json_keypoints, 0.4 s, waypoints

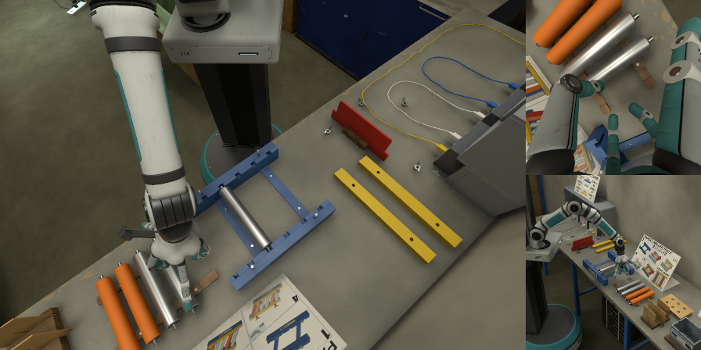R 697 4 111, 22 -25 -94, -63 70 -33, 53, tips 0 -35 146, 111 -36 131, 20 28 146, -20 27 146, -112 -36 130. Camera 759 256 721, -43 -10 -90, -9 99 -7
{"arm": {"points": [670.4, 33.5, 224.3, 720.2, -21.8, 123.4, 674.2, 29.0, 99.1], "thumb": [0.0, -34.9, 146.2], "index": [111.3, -36.1, 130.7], "middle": [20.2, 27.5, 146.1], "ring": [-20.2, 27.4, 146.3], "little": [-112.3, -36.3, 129.5]}}

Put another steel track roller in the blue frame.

{"arm": {"points": [692.6, 8.6, 201.9, 743.1, -47.2, 101.5, 696.9, 3.8, 76.6], "thumb": [0.0, -34.8, 146.5], "index": [113.1, -36.5, 128.9], "middle": [19.8, 27.1, 146.1], "ring": [-19.9, 27.0, 146.1], "little": [-111.9, -36.0, 130.2]}}
